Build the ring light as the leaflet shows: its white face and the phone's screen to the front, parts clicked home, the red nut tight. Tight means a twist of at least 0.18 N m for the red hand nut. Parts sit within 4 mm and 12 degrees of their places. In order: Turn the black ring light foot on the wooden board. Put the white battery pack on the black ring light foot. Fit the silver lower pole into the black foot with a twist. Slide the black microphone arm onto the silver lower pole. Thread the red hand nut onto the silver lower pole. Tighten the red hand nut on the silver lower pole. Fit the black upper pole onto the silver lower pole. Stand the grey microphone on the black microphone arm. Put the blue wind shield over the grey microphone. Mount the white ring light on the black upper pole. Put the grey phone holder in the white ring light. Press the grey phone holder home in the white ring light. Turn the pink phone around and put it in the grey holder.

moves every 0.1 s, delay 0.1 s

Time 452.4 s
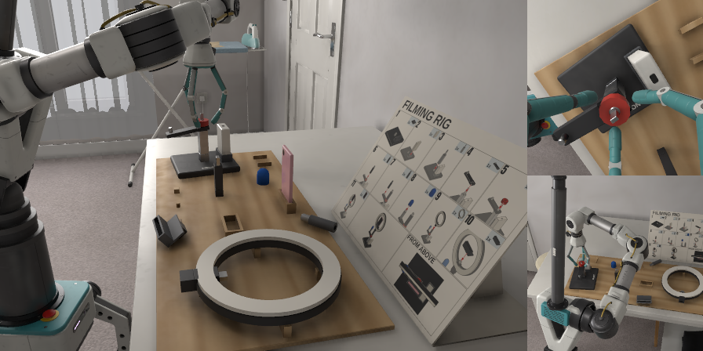C523 R457581546499600499577500436046t500470699i526515699m475515699e447518458

R499499501500426500500
R499499501500426500500e503510500
R499499501500425500500
R499499501500425500500
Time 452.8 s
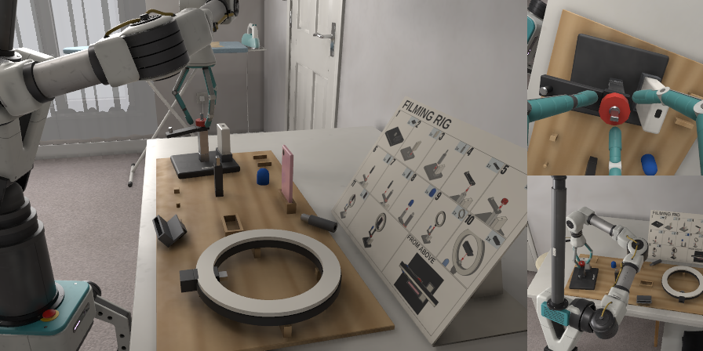C523 R457581546500600499599500516046t500470699i526515699m475515699e449522459

R499500501500429500500
R499500501500449500500
R498499501500472500500
hold
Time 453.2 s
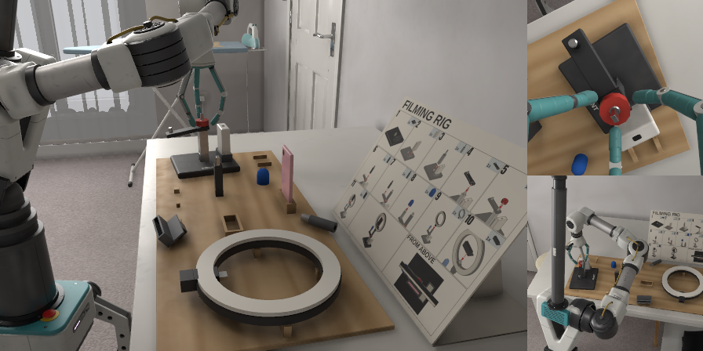C523 R457581546500600500564500577046t500470699i526515699m475515699e450525459

R499499501
hold
hold
Rt500505500i496498500m504498500
hold
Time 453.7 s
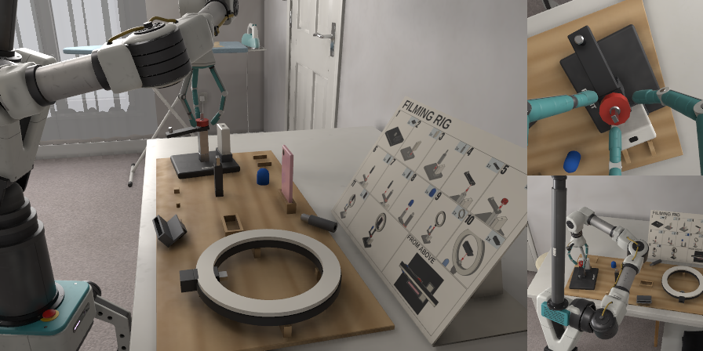C523 R457581546500600500560500580046t500470699i526515699m475515699e450525459

Rt500505500i496498500m504498500
Rt500505500i496498500m504498500
Rt500505500i496498500m504498500
Rt500500499i496498500m504498500
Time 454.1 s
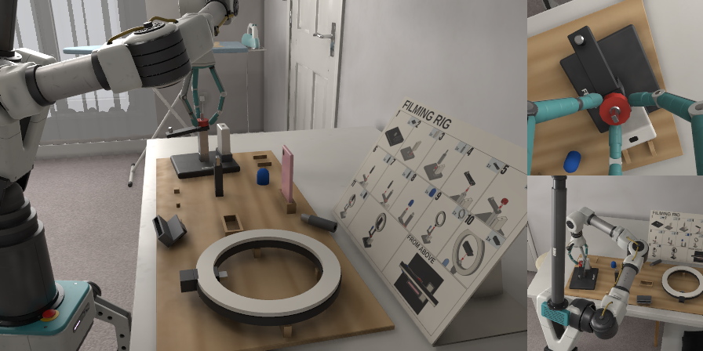C523 R457581546500600500560500580034t500477700i520512699m480512699e450525459

Rt500503499i497498499m503498499
Rt500509498i491494497m509494497
Rt500514496i485491494m515491494
Rt500515496i483490494m517490494
R499499501500512500500
R499499501500535500500
R499499501500556500500
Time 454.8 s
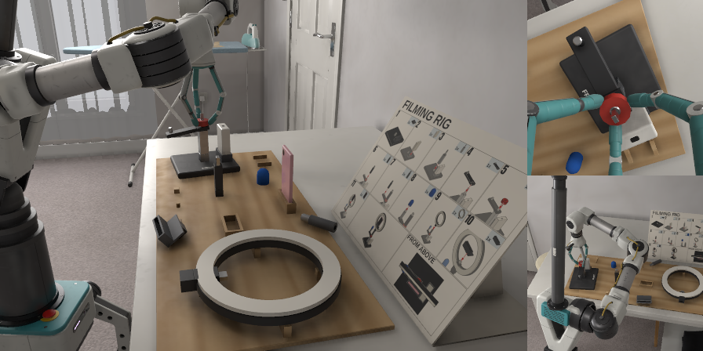C523 R457581546500600500565500576030t500479699i519511699m482511699e450525459

R499499501500569500500e497489498
R499499501500573500500
R499499501500575500500
R499499501499575500500
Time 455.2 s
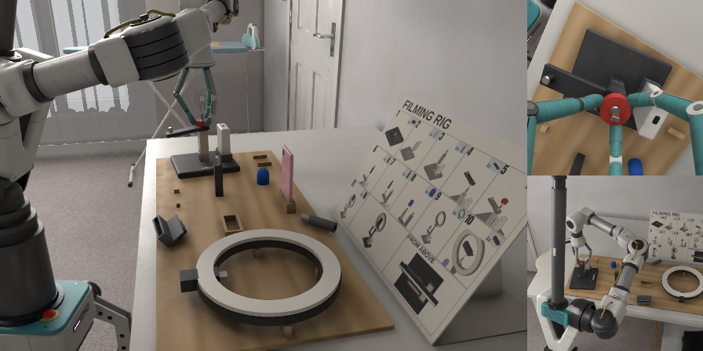C523 R457581546500600500599500510030t500479699i519511699m482511699e449522459

R500499501500575500500
R500499501500574500500
R500499501500574500500
R500499501500575500500e496487499
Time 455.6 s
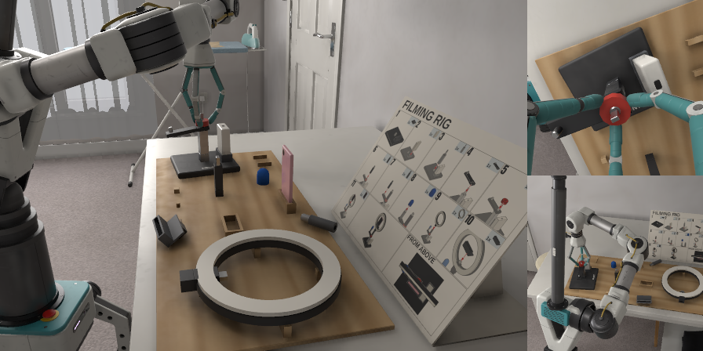C523 R457581546499600500573500432030t500479699i519511699m482511699e448519458

R500499501499575500500i483491494m515489494
R499499501499575500500
R499499501500575500500
R499499501500575500500
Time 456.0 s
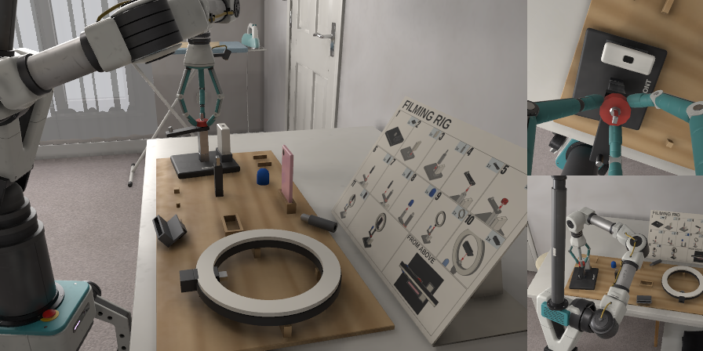C523 R457581546499600500497500400030t500479699i519511699m482511699e446514458

R499499500500575500500e494485498
R499499501500574500500
R499499501499574500500
R499499501499575500500
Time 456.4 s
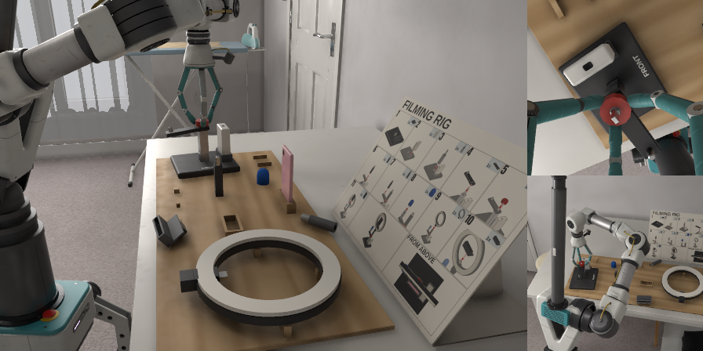C523 R457581546499600501423500437030t500479699i519511699m482511699e444509457

R499499501500575500500
R499499501500575500500e490481502
R499499500500575500500
R499499501500575500500
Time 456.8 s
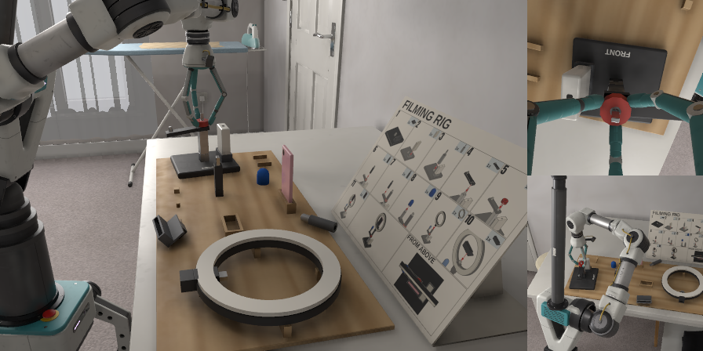C523 R457581546500600501401500517030t500479699i519511699m482511699e441503457

R499499501500574500500
R499499501500574500500e486478507
R499499501500574500500
R499499501500562500500
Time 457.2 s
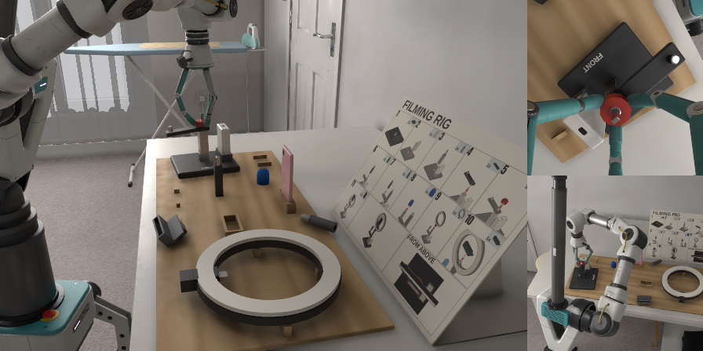C523 R457581546501600501447500585030t500479699i519511699m482511699e437496459

R499499501500540500500
hold
hold
hold
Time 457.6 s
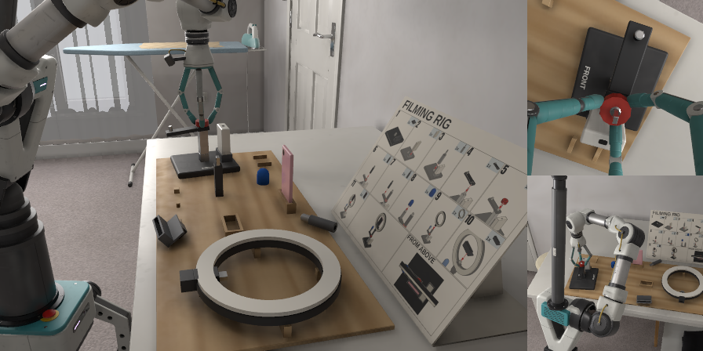C523 R457581546501600500490500599030t500479699i519511699m482511699e433490461

hold
R499499501500499500500t500510497i487493496m512491496
R499499501500498500500t500503499i496498499m504497499
R499499501500496500500t500499500i501500500m499500500
R499499501500492500500t500499500i501501500m499501500
